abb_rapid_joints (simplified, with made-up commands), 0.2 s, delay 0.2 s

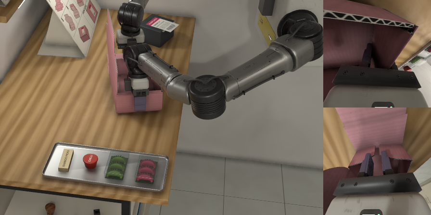R joints 92 21 -103 87 92 -78 -31, 565 -63 75, 1 0 -100, -99 -10 -1, 23. L joints 75 31 -86 92 70 -102 66, 545 178 34, -2 29 -96, -9 95 29, 26. Torso joints 274. Base. Camera 664 1615 1123, -11 -79 -60, -99 10 5
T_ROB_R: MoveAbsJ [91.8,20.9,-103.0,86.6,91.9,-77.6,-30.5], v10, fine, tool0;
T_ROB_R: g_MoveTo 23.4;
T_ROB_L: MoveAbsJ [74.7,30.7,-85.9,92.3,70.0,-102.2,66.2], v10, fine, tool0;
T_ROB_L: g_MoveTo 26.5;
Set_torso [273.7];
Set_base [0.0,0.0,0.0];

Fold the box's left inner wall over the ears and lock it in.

T_ROB_R: MoveAbsJ [91.3,21.1,-103.3,87.0,91.7,-77.2,-30.4], v20, fine, tool0;
T_ROB_R: g_MoveTo 25.5;
T_ROB_L: MoveAbsJ [73.5,29.5,-87.0,91.1,68.5,-101.8,66.5], v40, fine, tool0;
T_ROB_L: g_MoveTo 16.5;
Set_base [0.1,0.0,0.0];
